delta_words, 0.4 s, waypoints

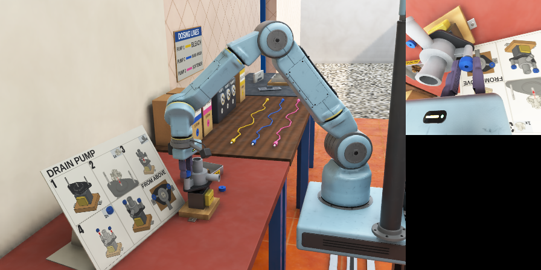R -80 489 1162, -1 100 1, -50 0 -87, 23. Base. Camera 643, -2 30 95, 100 5 0

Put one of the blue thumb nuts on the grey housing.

R left 5 down 1 away 6 tipnear 1 cw 55 close 23 B500500500
